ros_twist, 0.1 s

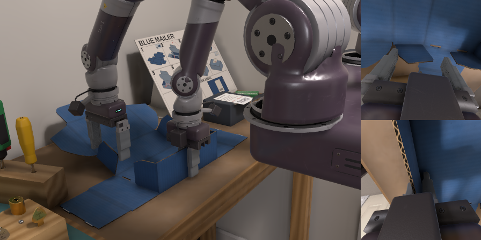R 381 17 865, 1 0 -100, 100 -1 1, 12. L 534 129 926, 3 -1 -100, -100 4 -3, 94. Base. Camera -138 663 1300, 60 -72 -35, -78 -63 -5

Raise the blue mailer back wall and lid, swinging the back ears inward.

right_twist: {linear: {x: -0.004, y: -0.001, z: 0.002}, angular: {x: 0.00, y: 0.00, z: 0.00}}
right_gripper: {position: 0.013}
left_twist: {linear: {x: -0.088, y: 0.014, z: 0.041}, angular: {x: 0.00, y: 0.00, z: 0.00}}
left_gripper: {position: 0.094}
cmd_vel: {linear: {x: 0.000, y: 0.000}, angular: {z: 0.00}}
